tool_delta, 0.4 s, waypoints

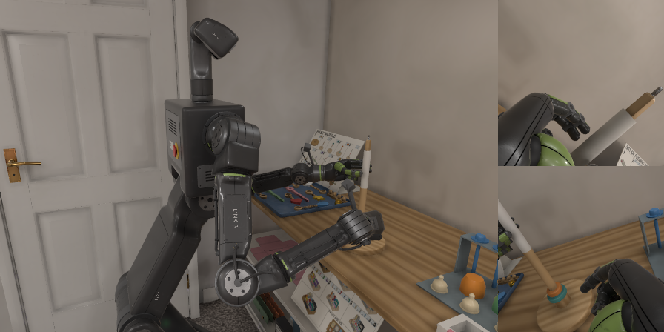R 311 413 885, -16 49 86, 98 -4 21, 47, tips 15 4 125, 16 89 126, 6 43 74, -10 40 66, -21 39 60. L 392 314 1084, 62 -5 -78, -77 15 -62, 37, tips 15 -21 124, 24 -72 126, 6 -73 125, -10 -40 66, -22 -39 60. Base. Camera 1383, 0 27 96, 100 0 0

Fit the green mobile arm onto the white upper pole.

R500500500500500500499t500500500i500500500m500500500r500500499l500500500 L489487422507492498506t500503500i500497500m500497500r500500500l500500500 B500500500
